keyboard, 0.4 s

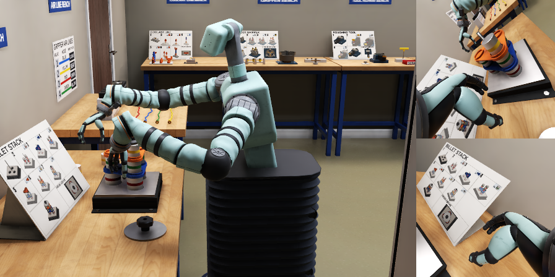R -441 540 1789, 9 94 -32, -97 0 -26, 53, tips 13 6 104, 17 72 105, 3 72 105. L -282 546 1462, 0 100 0, 56 0 -83, 58, tips 12 -4 105, 18 -74 105, 3 -74 105. Base. Camera 707, 0 28 96, 100 0 0

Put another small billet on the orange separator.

R> a64 f38 w39 k11 e11 l2
